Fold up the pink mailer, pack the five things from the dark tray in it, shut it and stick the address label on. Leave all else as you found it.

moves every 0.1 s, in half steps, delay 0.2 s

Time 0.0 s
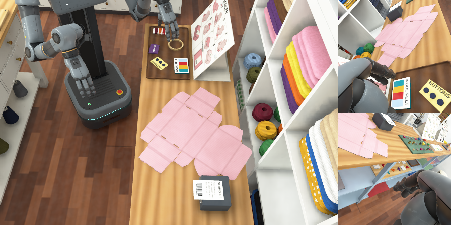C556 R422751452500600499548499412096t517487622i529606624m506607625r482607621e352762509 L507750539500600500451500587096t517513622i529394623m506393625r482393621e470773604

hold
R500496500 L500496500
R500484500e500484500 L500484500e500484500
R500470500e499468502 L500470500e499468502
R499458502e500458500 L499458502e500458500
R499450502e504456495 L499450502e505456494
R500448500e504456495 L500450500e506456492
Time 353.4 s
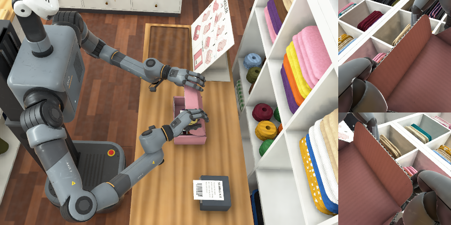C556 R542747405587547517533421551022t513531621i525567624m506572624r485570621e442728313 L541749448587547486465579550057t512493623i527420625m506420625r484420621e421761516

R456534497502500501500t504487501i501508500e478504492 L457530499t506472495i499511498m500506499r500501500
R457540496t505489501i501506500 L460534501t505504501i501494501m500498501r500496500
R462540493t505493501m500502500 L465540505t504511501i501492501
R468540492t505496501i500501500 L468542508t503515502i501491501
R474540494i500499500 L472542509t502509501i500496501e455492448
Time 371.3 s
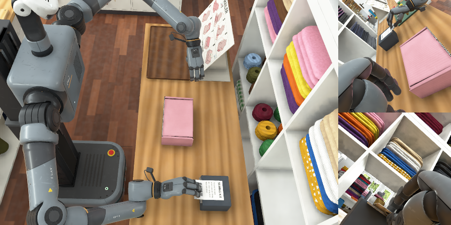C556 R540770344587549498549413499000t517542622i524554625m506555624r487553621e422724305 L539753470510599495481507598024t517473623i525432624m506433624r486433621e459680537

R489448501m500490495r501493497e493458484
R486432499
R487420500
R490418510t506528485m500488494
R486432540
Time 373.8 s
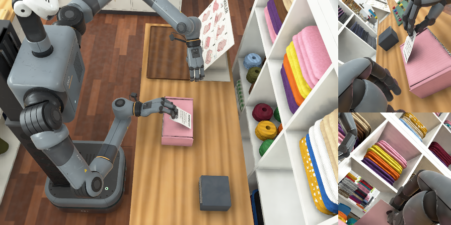C556 R518758422586550491549413495000t516543622i524553625m506555625r487546618e439757341 L539753469510599495481507598024t517473623i525432624m506433624r486433621e459680537

R496508499 L500500500
hold
hold
L493506461499500504500
Rt507526487i498478489m500487492 L486514419501500508500
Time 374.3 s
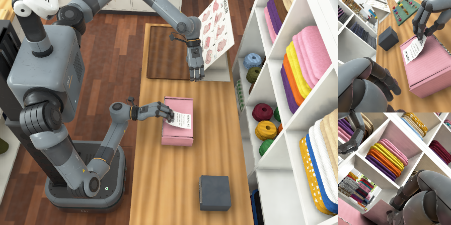C556 R515764422586550491550413495000t516543622i524553625m506555625r487546618e436758341 L539753469510599495481507598024t517473623i525432624m506433624r486433621e459680537

L483518401501500511500e543498460
L484518402501500511500e545496454
L483518404501500511500e546502450
L482518408501500511500e542504449
L483520414499500507500e533500452
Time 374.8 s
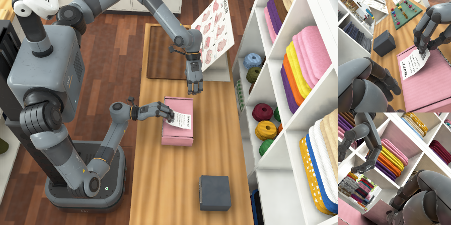C556 R515764422586550491550413495000t517543622i524553625m506554624r487546618e436757341 L535757450501600495481505598025t517473623i525432624m506433624r486433621e468680529

R500500500 L482524418499500504500
R501506498 L482526424
R501510498 L482530434
R500508500 L488530454
L492532475
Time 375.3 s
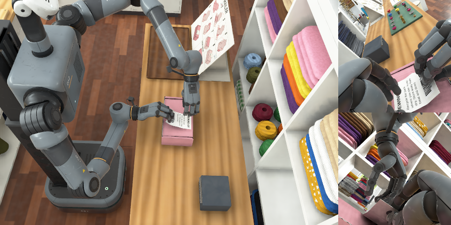C556 R515765422586550491550413495000t517543622i524553625m506554624r487546618e436758341 L530763427494600496481503598025t517473623i525432624m506433624r486433621e478681516

L498532490e507506485
L498530499e503506493
L500518500
hold
Lt500498500i500501500
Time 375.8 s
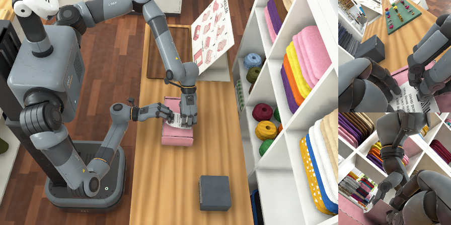C556 R515766422586550491550413495000t517543622i524552625m506554624r487546618e436758341 L528770420495600495481504598025t517473623i525432624m506433624r486433621e481683510

Lt500493499i500504499m500502499
Rt505521491i499484492m500490495 Lt501488497i499507498m500504499
Rt502507498i500494498m500497499
Rt500499500i500501500m500501500r500501500 L497510497t501494499i500503500
Rt500499500i500501500m500501500r500502500 L496508502t500501501i500499501m500499501
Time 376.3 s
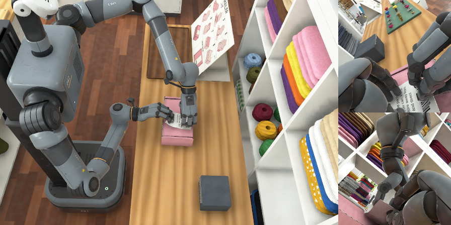C556 R515766422586550491550413495000t517543622i524553625m506554624r487546618e436758341 L529771420495600496481503598016t516468622i525436623m506435623r486433621e481684510

Rt500498500i500501500m500502500r500503500 L496508505t499512503i501492502m500494502r500499500
Rt500498500i500502500m500502500r500503500 Lt499511503i501491502
Rt500494500i501507500m500506500r499508501 Lt499511502i501491502m500493502
Rt500491500i501509500m500506500r499510501 Lt500511502m500494502
Rt500490500m500505500r499511502 Lt500512503m500494503
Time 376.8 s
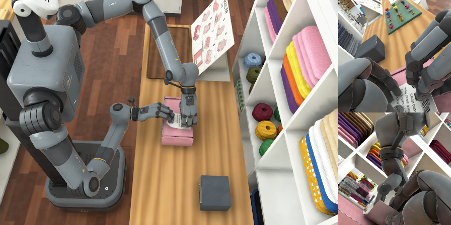C556 R515766422586550491550413495000t517539623i524555625m506557624r487549618e436758341 L529771420495600495481504598016t517467622i525433624m506435623r486432621e481684510

Rt500492500r499508502 Lt500511502i500502500m500494503
Rt500495500i500501500 Li500503500
R499500502 Lm500497501
R496500502t500501500r500501500
R494500501 Lt499504501
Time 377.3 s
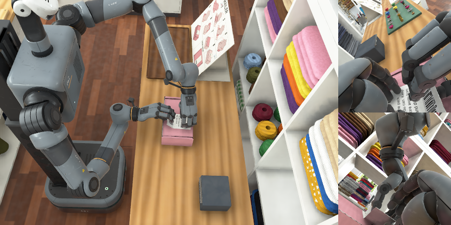C556 R515766422586550491550413495021t517525623i525564625m506563624r486563621e436758341 L528771419495600495481504598028t517475624i526431625m506432625r486432621e481684510

R494498501t501504500
R492498501t501505500 Lt499503501
R492498501t500505500 Lm500498501
R492498501t500506500 Lt499502500
R493498502 Lt499501500
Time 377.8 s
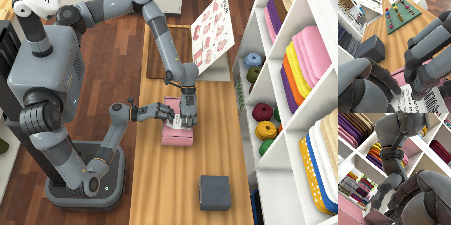C556 R514766422586550491550413495021t517525624i525564625m506563624r486563621e436758341 L528771419495600495481504598029t517477624i525432625m506431625r486432621e481684510

R493498502t500506499 Lt499500500m500499501
R492498501
R492498501t500505498 Lt499499500m500500501
R492496501t500505498 Lt499498500
R492496501t500505498
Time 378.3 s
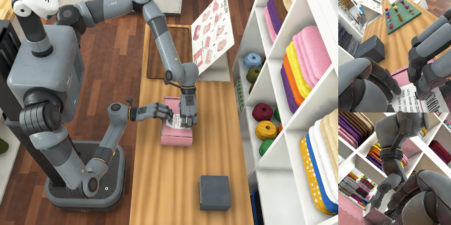C556 R513766422586550491550413495019t517528625i525564625m506563624r486564621e435758341 L528771419495600495481504598029t517477624i525432625m506431625r486432621e481684510

R492498501 Lt499497500
R494502501t500499500 Lt499497499
R497502500 Lt499497499
R497500500t500497501 Lt499497499
R497500500
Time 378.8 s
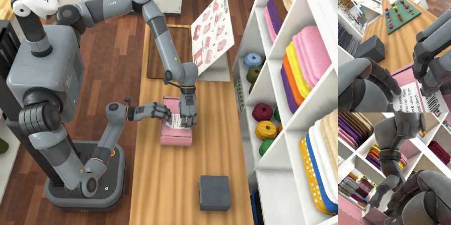C556 R510766422586550491549413495014t517533623i525564625m506563624r486564621e434758341 L528771420495600495481504598028t517476624i525432625m506432625r486432621e481684510

R497502500 Lm500500501
R493502499500500503500 Lt500499500
R474504497501498508500 Lm500499500
R454508496501496514500e477498481
R434510495501494521500e468498476
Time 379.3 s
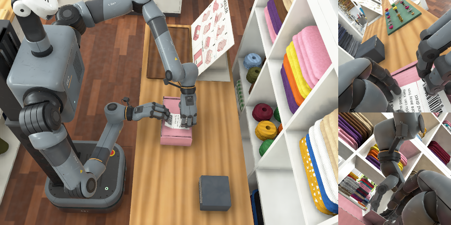C556 R509766422586550491550414495017t517530624i525564625m506563624r486564621e433759341 L528771419496600495481504598025t516474623i525432625m506432625r486432621e481684510

R430510494501494524500e461498476 Lt501500500m500500501
R454508496502496517500e473500486
R486504499
hold
Lt501500500m500500501
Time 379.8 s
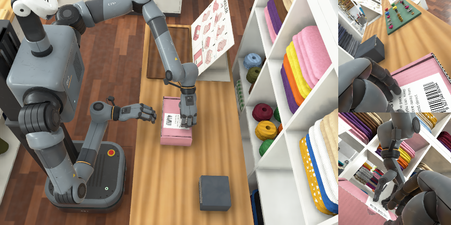C556 R493768421577564496564423497017t517530624i525564625m506563624r486564621e425758336 L528771419495600495481504598025t516473623i525432625m506432625r486432621e481684510

hold
Lt501501500
hold
R503502500
hold
R503500500
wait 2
R507542501500498510500 L502492504501498496500
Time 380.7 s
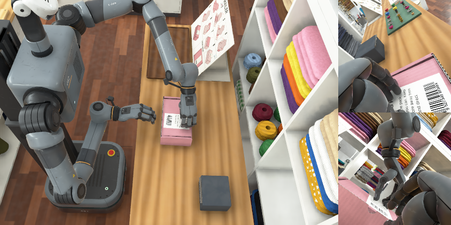C556 R494769421576564496564424497017t517530624i525564625m506563624r486564621e425758336 L528771419496600495481504598025t517474623i525432625m506433625r486432621e481684510

R516578500500498518500 L509478505502498488500
R525562497 L523480500500500484500t499500500m500500499
R531528497 L531498497500500482500
R521508499 L527516499500500487500
L513522500501500493500
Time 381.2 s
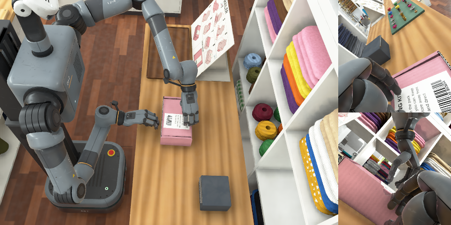C556 R498780421571570497570429497017t517530624i525564625m506563624r486564621e425759336 L532768420505600495481506598025t517474623i525432625m506432625r486432621e480680511

L487518503e499486494
L465510502e495468496
R501500498 L455510502
L453510503t503502501e492470501
L452510505e490488515
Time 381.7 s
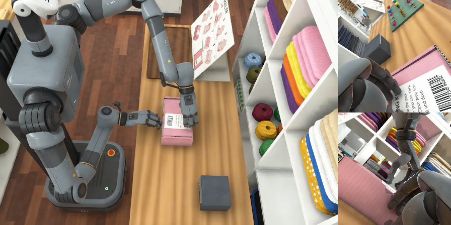C556 R499781421571570497570429497017t517530624i525564625m506563624r486564621e425759337 L530771420510599495481506598024t515472623i525432625m506432624r486432621e481677508

L451510504499498502500t504503501
L451510504
L451510504499500502500
L452510505t503503501
L456506503
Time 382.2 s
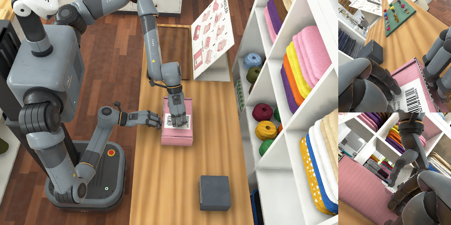C556 R500781421571570497570429497017t517530624i525564625m506563624r486564621e426759336 L518771420510599495481507598024t516473623i525432625m506432624r486432621e478675513

R500500500 L472484503
R497498497 L491460508t503503501
R481484479e493488477 L508448538t499500500
R464472458e483476455 L516452569
R470468442e475466441 L520462586t498498499e451446535
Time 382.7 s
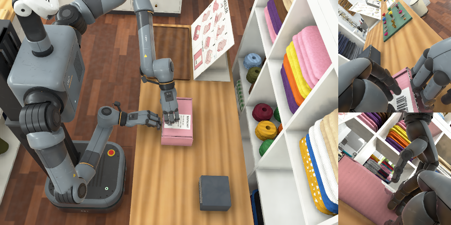C556 R499780420571570497570429497017t517530624i525564625m506563624r486564621e425759336 L511766422510599495481507598027t519476624i525432625m506432624r486432621e474677520

R486472432e476456437 L519470588e450494555
R501474423e481442431 L520474593e447518565
R513474415499502502500m500501500r500501500e486428429 L525472600t500501500e442522561
R529472410t500494500i501506500m500507500r499506500 L525470605500502503500t500507500i501494499m500494500r499494500e443520554
R543474412t500489500i501512500m500512500r499511500 L525470605t500512500i501489499m500488500r499489500e447514542
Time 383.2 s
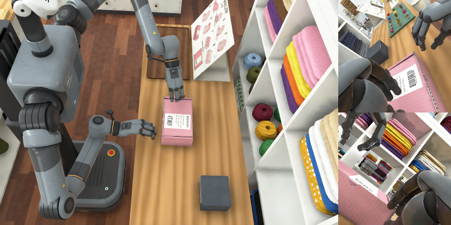C556 R494772402571571497571429497017t517530624i525564625m506563624r486564621e420748320 L517756446511599495481507598025t517474623i525432625m506432624r486432621e461668532

R555476410t500484500i501516500m500516500r499511500 L525470605t500516500i501484500m500484500r499488500e452510533
R559478411t500483500i502517500m500517500r499513501 L525470605t500517500i502483500m500483500r499486500e459506526
R543482437t500483500i502516500m500516500r499515501 L519476578t500513500i501488500m500488500r499486500
R518492471t500488500m500511500r499514500 L509488536m500493500
Rr499509499
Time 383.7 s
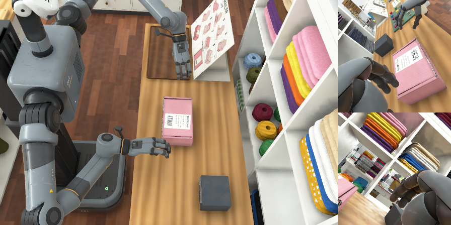C556 R507765378570571497571429497055t517511624i527583625m506583625r485580622e419724304 L524748474510599494481507598064t517493624i527413625m506413625r484416622e447671543

Li500499500
hold
hold
hold
R497500500
hold
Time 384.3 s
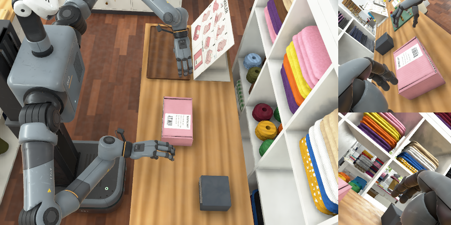C556 R508765377571571497571429497073t517502624i528591625m506591624r483591621e419720303 L525748476510599495481507598073t517498623i528409625m506409624r483408621e446671544

hold
hold
hold
hold
hold
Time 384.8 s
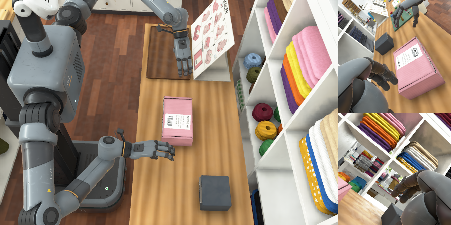C556 R508765377571571497571429497073t517502624i528591625m506591624r483591621e418720303 L525748476510599495481507598073t517498623i528409625m506409624r483408621e446671544

hold
hold
hold
hold
hold
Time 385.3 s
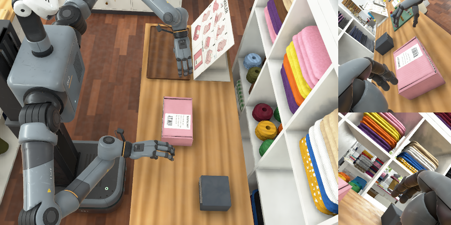C556 R508765377571571497571429497073t517502624i528591625m506591624r483591621e418720303 L525748476510599495481507598073t517498623i528409625m506409624r483408621e446671544

done
